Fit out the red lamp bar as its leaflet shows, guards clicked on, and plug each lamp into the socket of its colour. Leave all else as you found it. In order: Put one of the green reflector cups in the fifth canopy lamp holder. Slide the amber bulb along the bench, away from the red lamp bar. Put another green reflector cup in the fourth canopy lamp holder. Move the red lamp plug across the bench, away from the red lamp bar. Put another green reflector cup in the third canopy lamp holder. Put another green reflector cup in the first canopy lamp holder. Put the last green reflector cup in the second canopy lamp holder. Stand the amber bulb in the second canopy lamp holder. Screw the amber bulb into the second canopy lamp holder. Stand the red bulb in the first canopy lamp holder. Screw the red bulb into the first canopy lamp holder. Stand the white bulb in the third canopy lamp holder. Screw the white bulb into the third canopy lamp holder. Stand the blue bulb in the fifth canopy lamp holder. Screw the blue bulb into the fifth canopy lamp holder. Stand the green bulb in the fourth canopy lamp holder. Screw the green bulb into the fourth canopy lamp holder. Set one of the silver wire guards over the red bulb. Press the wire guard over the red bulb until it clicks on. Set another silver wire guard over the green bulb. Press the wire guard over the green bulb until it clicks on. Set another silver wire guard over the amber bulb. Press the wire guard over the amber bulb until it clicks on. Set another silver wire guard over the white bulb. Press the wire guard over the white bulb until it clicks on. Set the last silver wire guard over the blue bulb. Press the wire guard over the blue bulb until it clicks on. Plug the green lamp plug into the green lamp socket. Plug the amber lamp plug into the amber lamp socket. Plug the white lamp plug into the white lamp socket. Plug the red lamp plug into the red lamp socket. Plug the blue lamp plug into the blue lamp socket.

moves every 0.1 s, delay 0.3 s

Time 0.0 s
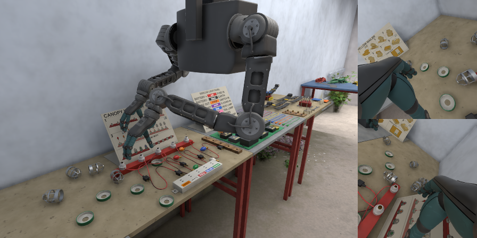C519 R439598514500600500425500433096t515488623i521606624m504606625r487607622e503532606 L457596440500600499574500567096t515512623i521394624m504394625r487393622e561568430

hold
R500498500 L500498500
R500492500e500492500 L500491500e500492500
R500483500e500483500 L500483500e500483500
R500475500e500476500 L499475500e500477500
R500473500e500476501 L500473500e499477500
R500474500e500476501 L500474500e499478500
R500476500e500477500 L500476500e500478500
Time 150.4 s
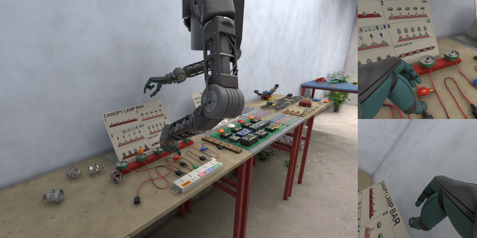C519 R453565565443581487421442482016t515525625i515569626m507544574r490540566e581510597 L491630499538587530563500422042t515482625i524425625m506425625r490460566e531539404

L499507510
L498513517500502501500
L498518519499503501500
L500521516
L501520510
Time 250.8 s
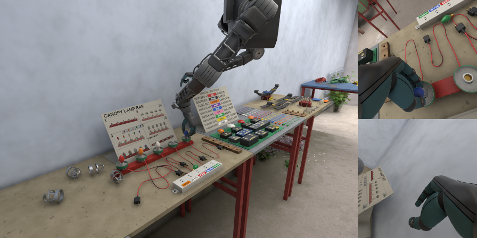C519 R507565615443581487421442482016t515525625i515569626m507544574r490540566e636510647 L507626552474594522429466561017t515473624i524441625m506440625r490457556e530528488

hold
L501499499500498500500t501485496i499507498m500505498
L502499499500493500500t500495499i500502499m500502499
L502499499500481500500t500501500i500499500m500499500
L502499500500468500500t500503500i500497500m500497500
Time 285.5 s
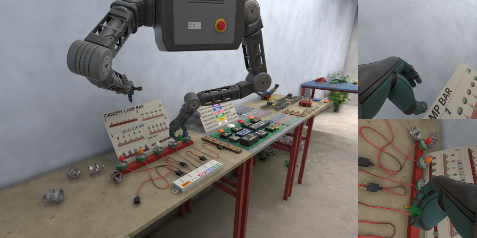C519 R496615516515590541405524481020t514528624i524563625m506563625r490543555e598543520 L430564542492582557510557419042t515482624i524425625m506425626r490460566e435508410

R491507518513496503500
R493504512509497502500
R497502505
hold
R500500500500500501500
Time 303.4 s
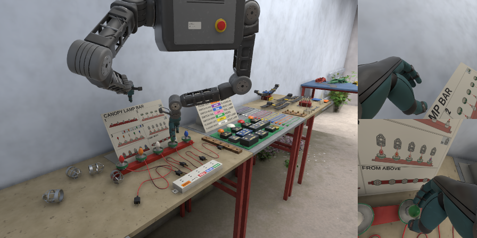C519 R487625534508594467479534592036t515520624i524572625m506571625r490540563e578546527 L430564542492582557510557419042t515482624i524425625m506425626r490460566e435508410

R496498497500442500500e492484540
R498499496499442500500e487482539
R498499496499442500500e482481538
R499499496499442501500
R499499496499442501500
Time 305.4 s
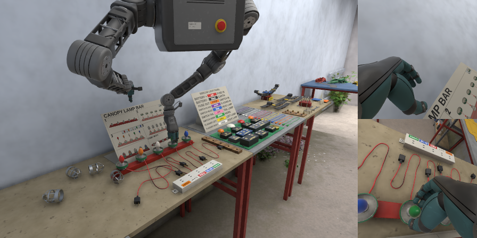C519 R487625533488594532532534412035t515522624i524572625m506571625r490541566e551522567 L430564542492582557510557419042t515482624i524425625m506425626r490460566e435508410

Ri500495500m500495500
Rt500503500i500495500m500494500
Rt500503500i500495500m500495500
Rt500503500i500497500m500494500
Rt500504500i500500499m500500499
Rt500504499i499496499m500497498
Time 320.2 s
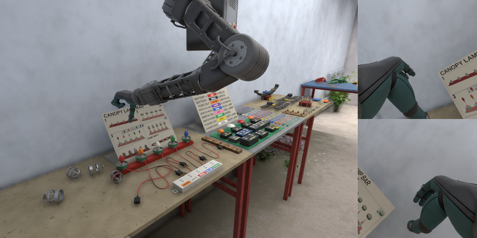C519 R488565593444582512420442518042t515518624i524575626m506575625r490540566e584482634 L435564469452582531569557455072t515513623i515394624m506456574r490460566e540508389

L502532489507482485500t500494500i500505500m500500499r500500499
L502536483510479484500t500499500i500501500m501500500r500500501e511512518
L503540479512478483500t500491500i500507500m500500499r500500499e516513523
L503540477514478484500t501482499i501516499m500500497r500500497e514512523
L503541478515479485500t502474497i502524497r500500497e512512523
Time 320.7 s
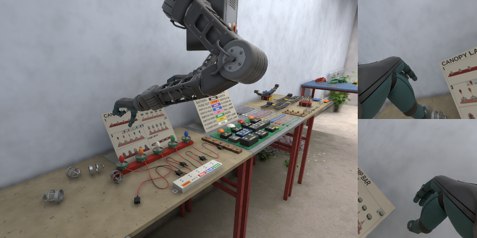C519 R488565593444582512420442518042t515518624i524575626m506575625r490540566e584482634 L435574466459586528583549473049t515497625i515410626m506456574r490460566e540511392

L503542480517479487500t500506499i500494499m500500501r500500501e509514525
L502546483518480489500i499485500r500500503
L501548487518480491500
L501550490518482493500m500500501
L501548492518483495500
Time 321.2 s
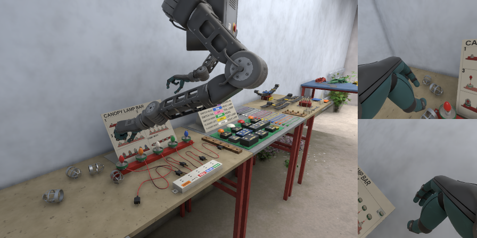C519 R488565593444582512420442518042t515518624i524575626m506575625r490540566e584482634 L438594456470587538595526516018t516476624i516430625m506456572r490460563e547517404

L501542493516486497500
L501534495513488499500
L501524496509492500500
L501515498505495500500
L500507498502497500500
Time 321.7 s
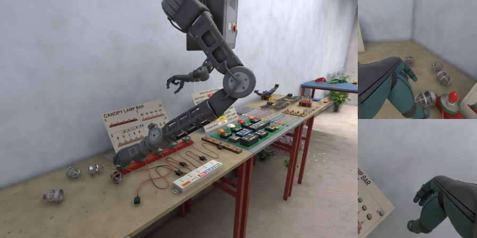C519 R488565593444582512420442518042t515518624i524575626m506575625r490540566e584482634 L439618452465576555587505549045t515494624i515412625m506456574r490460566e547529423

hold
L500500500500500500500
hold
hold
L495503502
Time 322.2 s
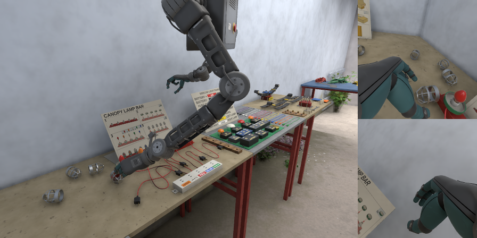C519 R488565593444582512420442518042t515518624i524575626m506575625r490540566e584482634 L439625451459570558582500557045t515495624i515412625m506456574r490460566e546532433

L489506503
L481510505499500500500
L478514505
L480518507e477513506
L486519507499500499500
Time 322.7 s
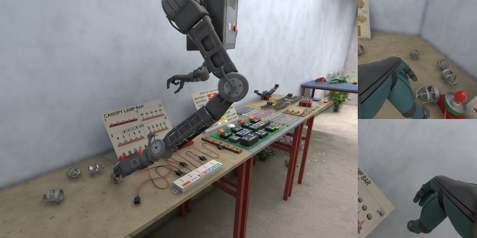C519 R488565593444582512420442518042t515518624i524575626m506575625r490540566e584482634 L437626452460570559582500557045t515495624i515412625m506456574r490460566e544534433

L492520506
L495519506e485508511
L496515505e488506508
L498510503e492504504
hold
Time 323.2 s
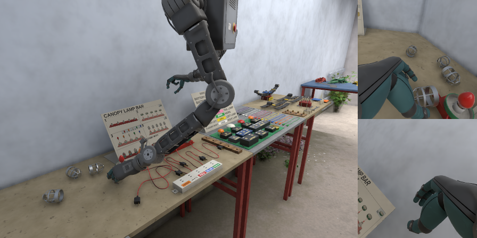C519 R488565593444582512420442518042t515518624i524575626m506575625r490540566e584482634 L429634455460571558582500557045t515495624i515412625m506456574r490460566e533540436

hold
L500500500
hold
hold
L500500501t500487500i500512500
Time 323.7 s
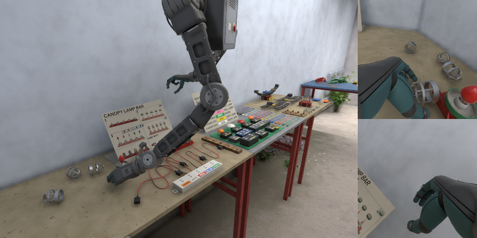C519 R488565593444582512420442518042t515518624i524575626m506575625r490540566e584482634 L428639456460571558582500557045t515495624i515412625m506456574r490460566e530541438

L500501502
Lt500488500i500512500
Lt500492500i500505500
Lt500497500i500507499m500500499r500500499
L500500500t501489499i502514498m500500497r500500497
Lt501482497i502521496
Li502519496m500500497r500500497
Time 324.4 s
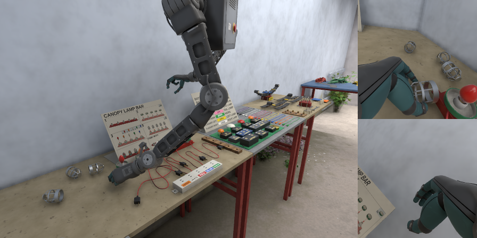C519 R488565593444582512420442518042t515518624i524575626m506575625r490540566e584482634 L428639457460571558582500557030t515484624i515422626m506456574r490460566e530542439

Lt501478496i502521496m500500497r500500497
L500499500m500500497
L500497500m500500497r500500497
L500493500m500500497r500499497
L500488501
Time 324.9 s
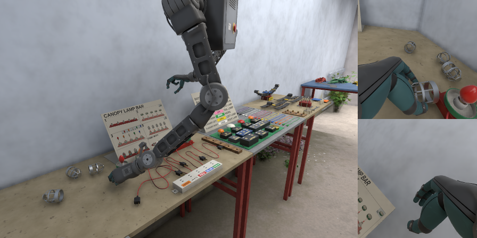C519 R488565593444582512420442518042t515518624i524575626m506575625r490540566e584482634 L428639457460571558582500557029t515484625i515424625m506456570r490460562e530542439

L500483501498501499500m500500497r500499497
L500478502496502497500
L499475504491503494500
L498473507486504492500m500499498r500499499
L497473510481506489500e492491458
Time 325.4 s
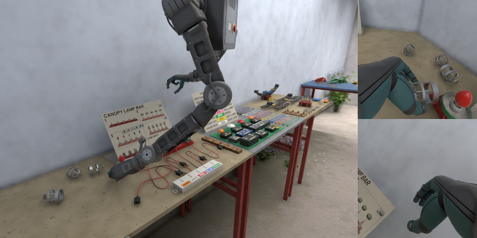C519 R488565593444582512420442518042t515518624i524575626m506575625r490540566e584482634 L428634457462573557583500556029t515484625i515424626m506456565r490458557e533540437

L497473512476508486500e477494452
L497474512472508485500e469499465
L498475516471509484500e469507489
L498478518470509485500
L497480519469509485500
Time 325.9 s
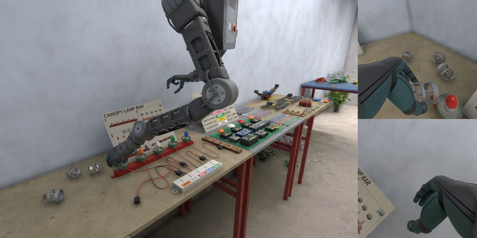C519 R488565593444582512420442518042t515518624i524575626m506575625r490540566e584482634 L427621460481592534588501548029t515484625i515424626m506455563r490457556e532536420

L496482522468508487500
L497485524467508488500e459517532
L497489524468508489500e458514536
L497492524468508490500
L498495523471507491500
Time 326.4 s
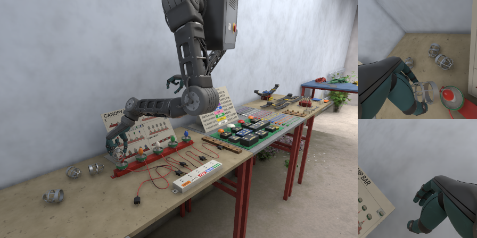C519 R488565593444582512420442518042t515518624i524575626m506575625r490540566e584482634 L426610468507598483594500535029t515484625i515424626m506455563r490457556e516542423

L499498521475506493500
L499500515482505495500
L499502510488504497500
L499503505493502499500
L500502502
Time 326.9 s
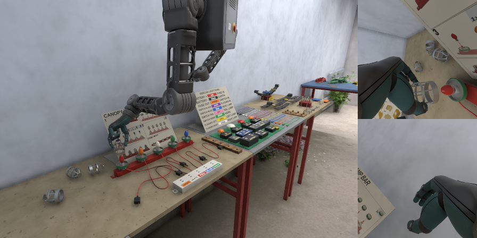C519 R488565593444582512420442518042t515518624i524575626m506575625r490540566e584482634 L426606477516576437597499523029t515484625i515424626m506455563r490457556e498547442

hold
hold
hold
L500509500
L500519500
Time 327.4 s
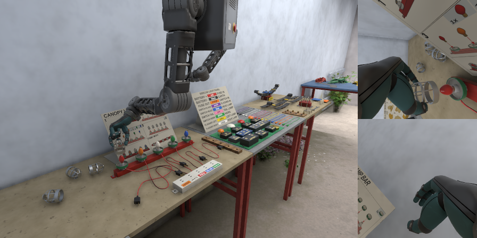C519 R488565593444582512420442518042t515518624i524575626m506575625r490540566e584482634 L425607479515570431598499521029t515484625i515424626m506455563r490457556e495547447

L501527500t503478495r500499500
L501527500502501501500
L502519499507501502500
L502509497512501502500t501480496
L501506495513500502500
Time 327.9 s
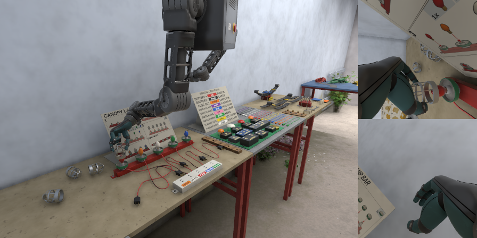C519 R488565593444582512420442518042t515518624i524575626m506575625r490540566e584482634 L426615479515570431598499521029t516483624i515424626m506455563r490457556e494547449

L501509496511500502500e506500483
L501511497
L501511498501500501500
L500509500495500499500
L499507503490500498500
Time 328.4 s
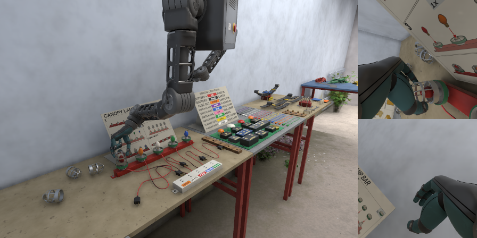C519 R488565593444582512420442518042t515518624i524575626m506575625r490540566e584482634 L426621478512582444598499520029t516483624i515424626m506455563r490457556e498547444

L498505505488500498500
L498505506488500498500
L499503503492500498500
hold
hold
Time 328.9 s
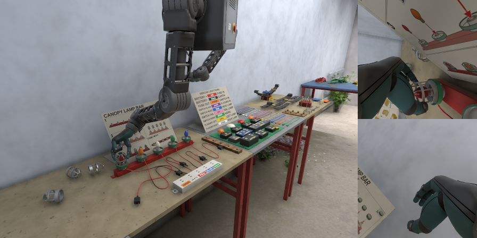C519 R488565593444582512420442518042t515518624i524575626m506575625r490540566e584482634 L426624479513574434598500520029t516484624i515424626m506455563r490457556e494547449

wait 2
Lt501489498i501511498
Lt500499500i500501500
Lt500502500i500498500
Lt500504500i500496500
Lt500509500i500489500m500501503r500501502
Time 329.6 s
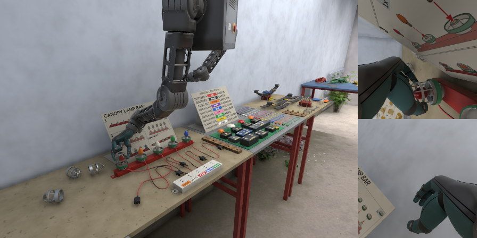C519 R488565593444582512420442518042t515518624i524575626m506575625r490540566e584482634 L426625479515570431598499520030t516484624i515424626m506455563r490457556e492546453

Lt500511500i500488500m500500506r500502506
Lt500507500i500492500m500500506r500503507
L500500501t500502500m500500506r500502507
Lm500501505
Lm500501504
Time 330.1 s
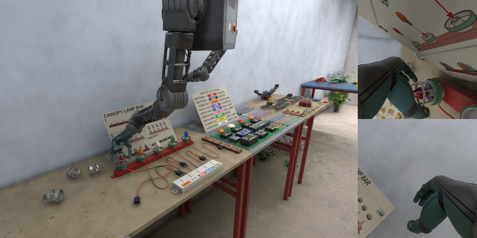C519 R488565593444582512420442518042t515518624i524575626m506575625r490540566e584482634 L426625479515570431598499520046t515495624i515412626m506456567r490458560e492546453

L500497500502499501500m500500503r500500501
L500494499506498502500r500500501
L500488498513496503500m500500501
L501482497519493504500
L500478495524491506500
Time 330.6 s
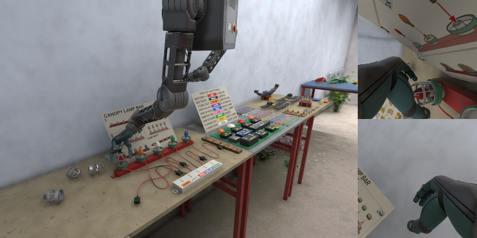C519 R488565593444582512420442518042t515518624i524575626m506575625r490540566e584482634 L426624480515572432598500521046t515495624i515411626m506456574r490460565e492546453

L498477494526489508500
L495481490526485509500
L491486486524482510500e518497481
L488492484520480510500e514497487
L487495483517479510500
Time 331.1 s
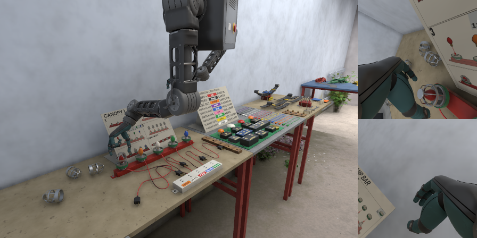C519 R488565593444582512420442518042t515518624i524575626m506575625r490540566e584482634 L425616479513593465594500534046t515495624i515411626m506457574r490460566e502547441

L489498486513482508500
L493499490509487506500
L496500494504493504500
L498500497
L499500499500499501500
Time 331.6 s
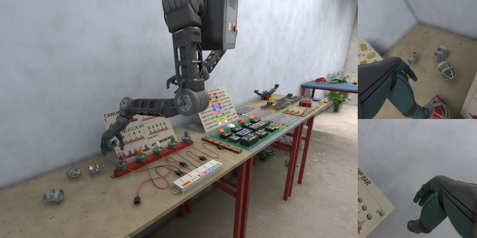C519 R488565593444582512420442518042t515518624i524575626m506575625r490540566e584482634 L419613472503600497578499563046t515495624i515411626m506457574r490460566e510546435

hold
hold
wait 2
L500500501
hold
L500500501
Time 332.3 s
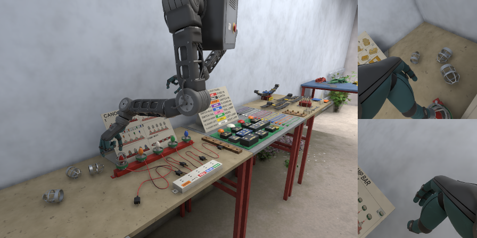C519 R488565593444582512420442518042t515518624i524575626m506575625r490540566e584482634 L419613471500600500575500566046t515495624i515411626m506457574r490460566e511545435

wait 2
L499502500
L498505500
L497508499
L497510499
L498510499
L498511499
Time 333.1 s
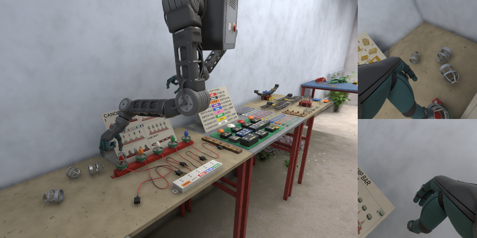C519 R488565593444582512420442518042t515518624i524575626m506575625r490540566e584482634 L418614471500600500575500566046t515495624i515411626m506457574r490460566e511546436

L500514499
L501516498t502495501
L503517497t503492501
L504518497t505490501
Lt507487501
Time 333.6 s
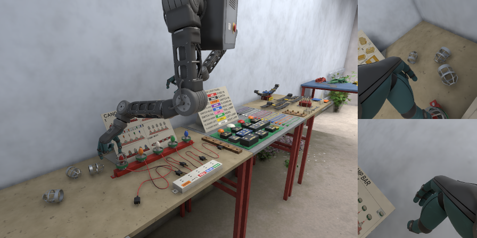C519 R487565593444582512420442518042t515518624i524575626m506575625r490540566e584482634 L416616471501600502575498566051t513500624i515411626m506457574r490460566e509546436

Lt508485501
Lt509484501
Lt510482501
Lt511481501
Lt511480501
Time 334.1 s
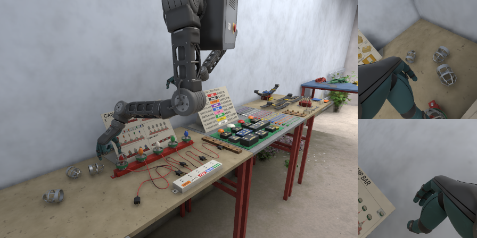C519 R487565593444582512420442518042t515518624i524575626m506575625r490540566e584482634 L415617471503600504575495566054t510503623i515411626m506457574r490460566e508546436

Lt512479500
Lt512477500
Lt513476500
Lt513476499
L504515497t514475499
L504513497t514474499
L503508497t514474499
